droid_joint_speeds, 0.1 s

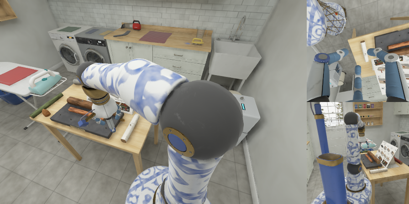R joints 4 -2 24 111 -2 67 21, 399 113 323, 7 -2 -100, 100 -1 8, 53, tips 0 -35 146, 30 18 147, -30 18 146. Torso joints 568. Base. Head -28 44. Camera 13 114 776, 64 -34 -69, -47 -88 0

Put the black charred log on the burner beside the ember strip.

[-0.01, 0.01, 0.01, -0.01, -0.01, 0.00, 0.03, 0.62, 0.000, 0.000, 0.000, 0.000, 0.000, 0.000, 0.000, 0.000, 0.000, 0.000, 0.059, -0.135, 0.15, 0.00, 0.00]
